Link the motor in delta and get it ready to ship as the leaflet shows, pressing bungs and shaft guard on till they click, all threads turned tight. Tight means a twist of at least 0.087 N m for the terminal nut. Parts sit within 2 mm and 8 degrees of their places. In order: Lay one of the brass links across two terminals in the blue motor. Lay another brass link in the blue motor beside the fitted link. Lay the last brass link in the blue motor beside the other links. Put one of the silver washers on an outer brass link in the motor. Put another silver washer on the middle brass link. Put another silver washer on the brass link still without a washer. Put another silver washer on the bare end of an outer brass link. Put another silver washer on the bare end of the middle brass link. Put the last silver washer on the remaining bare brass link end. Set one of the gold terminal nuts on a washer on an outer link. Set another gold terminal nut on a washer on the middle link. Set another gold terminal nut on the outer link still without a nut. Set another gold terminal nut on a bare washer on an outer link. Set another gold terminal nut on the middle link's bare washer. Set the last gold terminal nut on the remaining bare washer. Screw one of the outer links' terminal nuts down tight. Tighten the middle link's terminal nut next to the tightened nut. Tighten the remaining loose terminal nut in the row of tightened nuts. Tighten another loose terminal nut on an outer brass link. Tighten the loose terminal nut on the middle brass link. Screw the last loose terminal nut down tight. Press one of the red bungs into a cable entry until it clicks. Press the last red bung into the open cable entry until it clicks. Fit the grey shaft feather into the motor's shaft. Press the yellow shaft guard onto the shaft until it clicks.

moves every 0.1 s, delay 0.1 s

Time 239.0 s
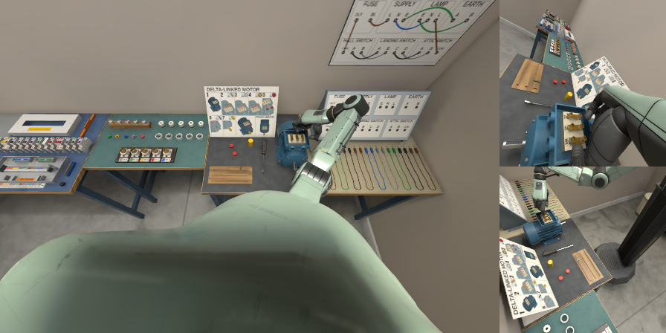C562 R569672389496600502416495553032t521521633i521591634m508553590r486548580e550629307

R499500500500501499500t501509497i501490499
Rt500510499i501490500
R498501500500501500500i501490500
R499501501i501494500
R499500501500501500500t501505500i501496500
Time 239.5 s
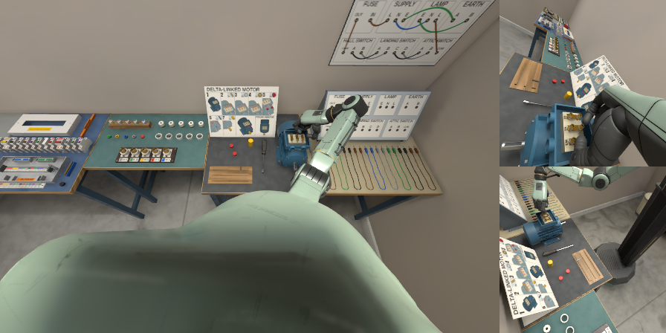C562 R568673389496600502416496555012t522533629i523576631m508553590r486548580e550630306

R499500501500502500500t500507500
R498501501t500498499i500496499m500500499r500500499
R497501501500502499500t500498500i500499500m500499500r501500500
R497501501499502499500t500501500r501500500
R498501501499502500500r500500501
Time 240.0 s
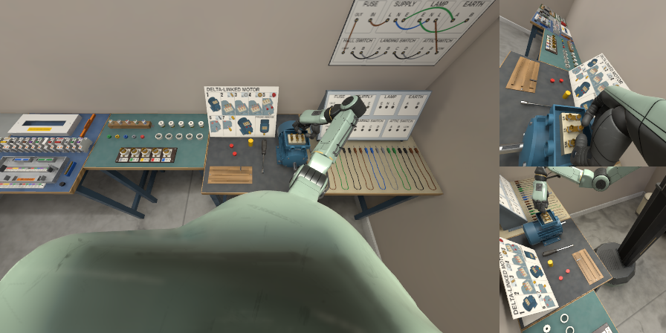C562 R567673390497600502418497558008t522535629i524572631m508552589r487548579e548631306

R498501502t500505500r499500500
R497501502500502500500t500501499i500499499m500500499
R497501501t500502500i500501500m499500500
R497501501500502499500
R497501501500502499500t500501500i500501500
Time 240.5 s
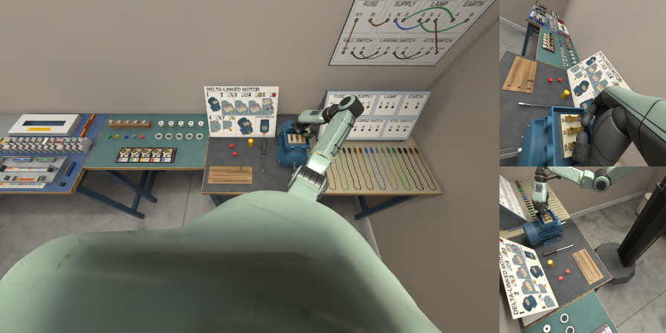C562 R566674391498600501420497560004t522539629i524572630m508552589r486548580e547632306

R498501501500502500500
R498501502500502500500
R498501502500502500500
R497501501499502499500
R497501501499502499500
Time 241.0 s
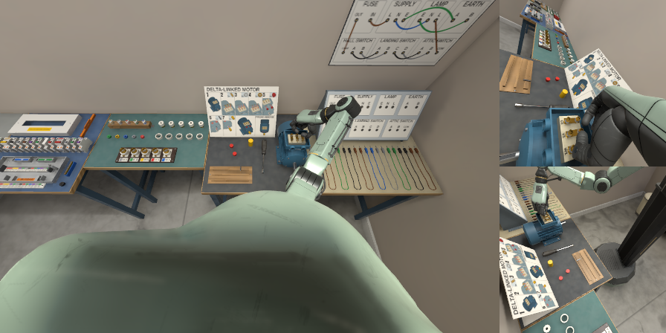C562 R564674391498600501423498563003t522540629i524573630m507552590r486548580e546633305

R497501501500502500500
R497501502500502500500
R497502502500503499500
R496502502500503499500
R496502502499503500500
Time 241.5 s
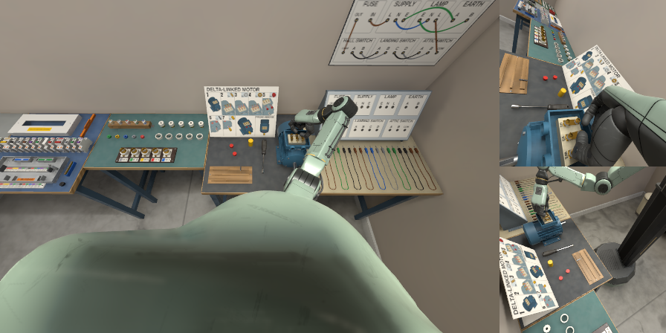C562 R563675392500600500426499567003t522540629i524573630m507552590r486548580e544635305

R496501502499503500500
R495502503500504499500
R495502503500504499500
R494502503499505499500
R493503503499505499500
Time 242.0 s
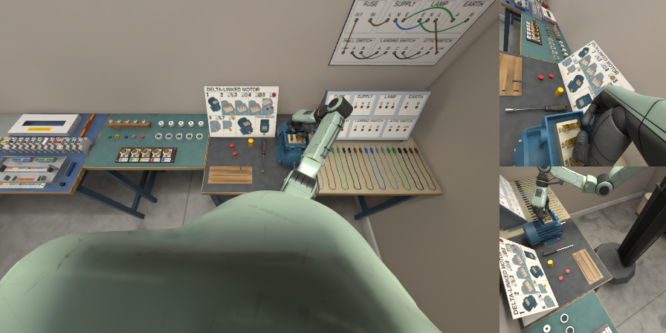C562 R560676394501600499431501572003t522540629i524573630m507552590r486548580e542637304

R494504503499504499500
R495504504500504499500
R495504504500505499500
R494505503499505500500
R496507502
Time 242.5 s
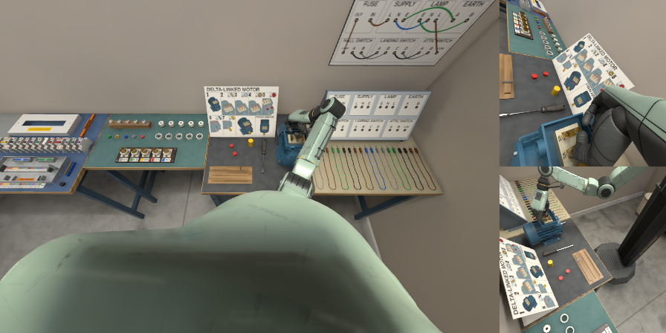C562 R557678396502600498438503578003t522540629i524573630m507552590r486548580e539639303

R498508500
hold
R500501500
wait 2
Rt500503500i500497500
Rt500504500i500495500
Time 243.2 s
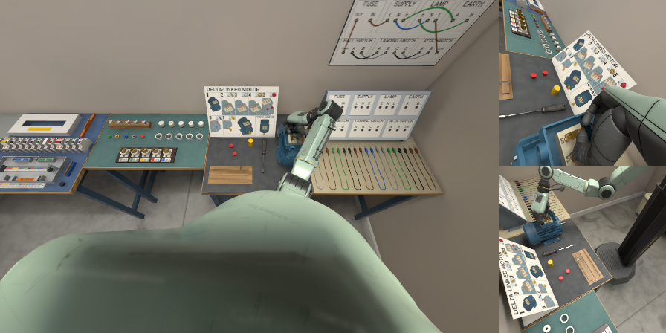C562 R556681396502600497439503579003t522540629i524573630m507552590r486548580e538639303

Rt500504500
Rt500504500i500495500
Rt500498500i501495500
Rt500499500i500499500
Rt500501498i500498498m500501499r500500499
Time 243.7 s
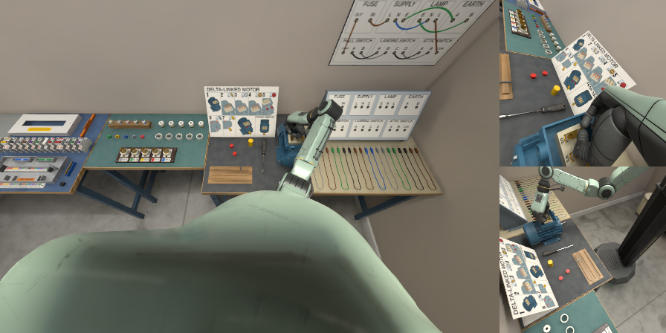C562 R556681396502600497439503579000t522543629i525567631m507552590r486548580e538639303

Rt500504498i500498498m501500496r500500496
Rt500503499
Rm500500496r500500496
Rm500500496r500500497
Rt501503499i501497499m500500496r500500497
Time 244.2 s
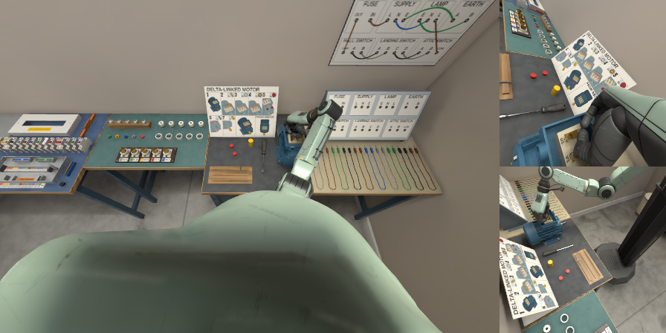C562 R556681396502600497439503579000t522543628i525568631m508552585r486549575e538639303

Rm500500496r500501497
Rm500500497r500501497
Ri500496498m500501497
Rr500501498
hold
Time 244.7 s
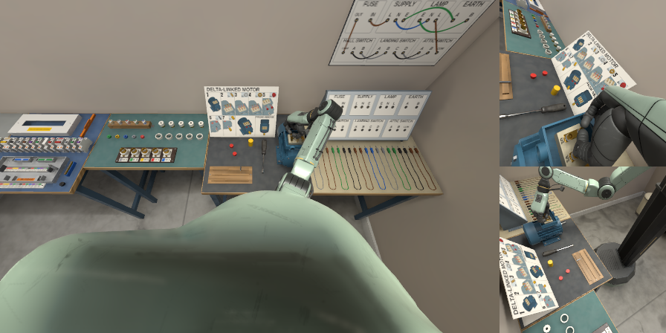C562 R556681396502600497439503579000t522543628i525567631m508553579r486550571e538639303

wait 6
Rt500501499i500499499m500500502r500500501
Rt500496500i501504500m500500503r500499503
Rt498495500m500500504
Rt495497500i505503500m500500503r500500503
Rt491501500i508499500m500500503r500500503
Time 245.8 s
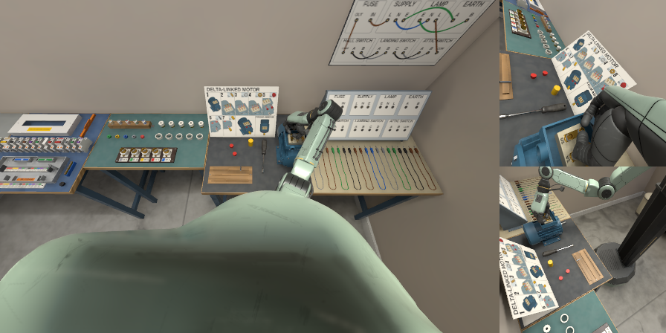C562 R556681396502600497439503579003t521540628i526571631m508553582r486549572e538639303

Rt490505500i509496500
Rt493506500i505495500m500500502
Rt499506500i501495500r500500501
Rt503506499i497494499m500500501r500500501
Rt505506499i495494498m500500501
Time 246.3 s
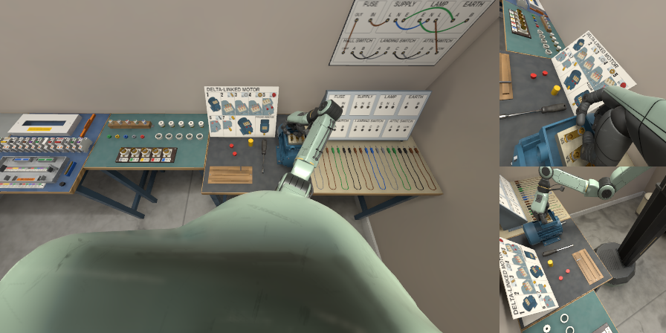C562 R556681396502600497439503579000t512546628i534565631m508553585r486549575e538639303

Rt505503499r500500501
Rm500500501
Rt506502499i498497498r500500501
Ri497497498
Rt507502498i496498498
